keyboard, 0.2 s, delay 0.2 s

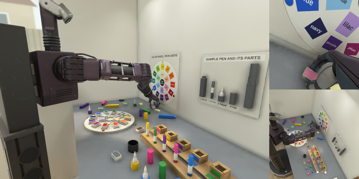R 141 328 994, -3 98 19, 98 0 19, 29, tips 13 19 105, 20 61 105, 5 60 105, -8 33 56, -18 33 50. Base. Camera 349, 0 19 98, 100 1 0

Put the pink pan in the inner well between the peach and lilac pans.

> x12 thumb 0 1 0 index 0 -2 1 middle 0 -1 0
